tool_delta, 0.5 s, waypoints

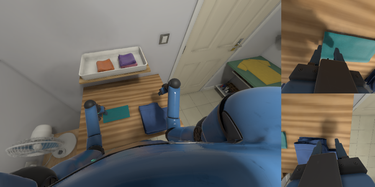R 188 687 456, -14 94 31, 91 0 42, 45. L -338 823 310, 9 99 6, 96 -10 25, 43. Base. Camera 1630, 0 84 55, 100 0 0

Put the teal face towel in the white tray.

R500500500 L497494526501496500500 B500500500
